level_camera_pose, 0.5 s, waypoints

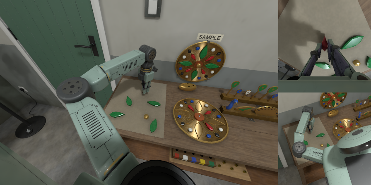R 38 471 513, -1 100 0, 58 1 -82, 18. Base. Camera 1307, 0 70 72, 100 0 0
R510618378499600500558501418018 B500500500

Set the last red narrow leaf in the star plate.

R545618346500600500547500412008
